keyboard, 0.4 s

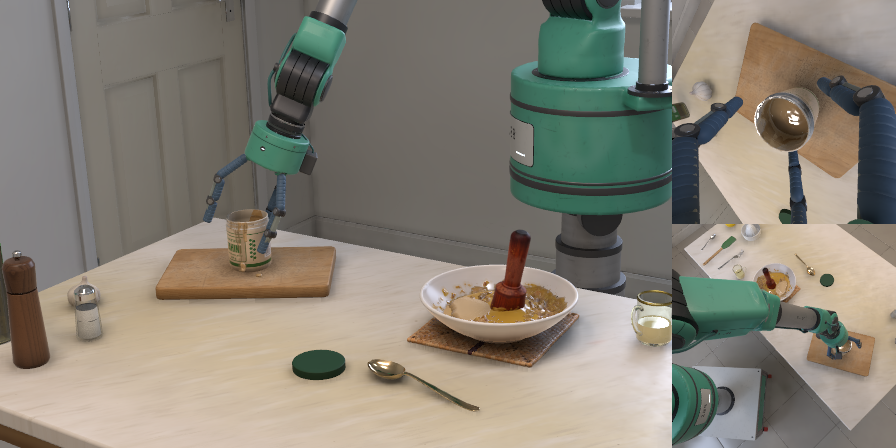R -191 642 1874, -40 91 -1, 42 20 88, 121. Camera 726, -1 32 95, 100 4 0

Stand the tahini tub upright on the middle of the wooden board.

> d22 r48 w1
